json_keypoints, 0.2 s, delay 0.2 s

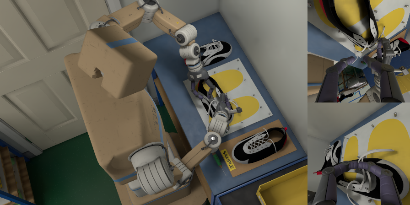R 450 36 66, 53 61 -59, 4 -71 -70, 0, tips 0 -7 130, 0 5 131. L 356 80 114, 3 -57 -82, 82 -45 35, 20, tips 0 19 146, 0 -17 146. Base. Camera 51 -580 1660, 5 43 -90, 92 -37 -12
{"right": {"points": [386.7, -37.3, 136.7, 449.6, 43.2, 73.0, 450.3, 29.0, 58.9], "thumb": [0.0, -7.0, 130.4], "index": [0.0, 4.7, 130.7]}, "left": {"points": [352.8, 148.8, 211.9, 372.4, 71.1, 120.4, 339.8, 89.0, 106.7], "thumb": [0.0, 18.7, 146.0], "index": [0.0, -17.5, 146.5]}, "base": [0.0, 0.0, 0.000]}

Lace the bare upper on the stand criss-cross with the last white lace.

{"right": {"points": [388.5, -37.6, 137.0, 449.9, 42.5, 71.2, 450.6, 27.9, 57.2], "thumb": [0.0, -1.1, 126.2], "index": [0.0, -4.8, 124.8]}, "left": {"points": [352.8, 148.7, 212.0, 372.5, 71.0, 120.5, 339.5, 89.2, 106.7], "thumb": [0.0, 19.0, 146.1], "index": [0.0, -17.8, 146.6]}, "base": [0.1, 0.0, 0.000]}
